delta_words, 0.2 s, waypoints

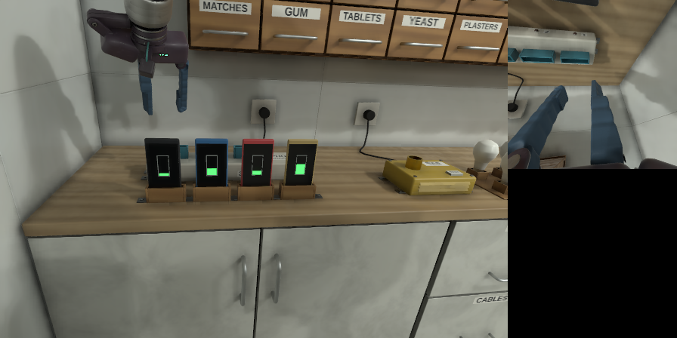R -236 142 707, -20 84 50, -92 1 -39, 58. Camera 1206, 2 38 92, 100 -5 0

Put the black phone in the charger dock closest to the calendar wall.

R right 6 up 3 near 62 tipaway 0 open 27
